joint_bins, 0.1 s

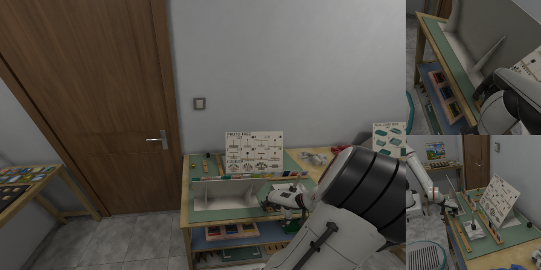R joints 56 14 129 34 54 -139, 370 -257 34, -7 -3 -100, 86 51 -7, 49, tips 21 18 176, 21 115 178, 9 62 105, -14 57 94, -30 55 85. Torso joints 527. Base. Camera 30 147 775, 84 -8 -53, -9 -100 0

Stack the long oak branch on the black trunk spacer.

130 130 125 126 130 128 92 128 128 128 128 128 128 128 128 128 128 128 128 128 128 128 128 128 128 128
